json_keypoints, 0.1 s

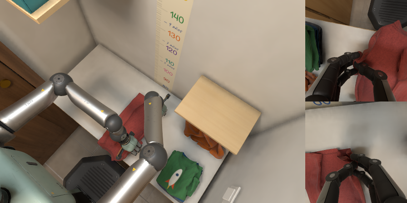R 686 -107 54, 17 -1 -99, 0 -100 1, 0, tips 0 -6 144, 23 -5 144, 0 11 148, -23 -5 144. L 422 -138 92, 1 -30 -95, -14 94 -30, 0, tips 0 4 142, 23 0 143, 0 -13 148, -23 -1 143. Base. Camera 372 -292 1176, 28 21 -94, 62 -78 1
{"right": {"points": [665.6, -106.2, 172.2, 685.6, -97.4, 53.8, 685.6, -117.4, 54.0], "thumb": [0.0, -6.0, 144.4], "index": [23.0, -4.5, 144.2], "middle": [0.0, 10.7, 148.1], "ring": [-23.0, -5.2, 143.6]}, "left": {"points": [420.1, -102.5, 206.2, 420.1, -128.9, 88.7, 422.9, -147.8, 94.6], "thumb": [0.0, 3.7, 141.6], "index": [23.0, -0.3, 143.0], "middle": [0.0, -12.5, 147.7], "ring": [-23.0, -1.0, 143.4]}, "base": [0.0, 0.0, 0.000]}

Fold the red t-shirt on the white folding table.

{"right": {"points": [665.5, -101.3, 173.2, 685.5, -92.3, 54.8, 685.5, -112.6, 55.0], "thumb": [0.0, 5.6, 138.7], "index": [23.0, -5.3, 143.8], "middle": [0.0, -1.6, 143.6], "ring": [-23.0, -5.8, 143.3]}, "left": {"points": [420.9, -84.5, 212.5, 420.5, -111.6, 95.2, 422.5, -130.6, 101.3], "thumb": [0.0, -5.8, 136.6], "index": [23.0, -0.6, 143.3], "middle": [0.0, 0.5, 142.8], "ring": [-23.0, 0.0, 143.4]}}
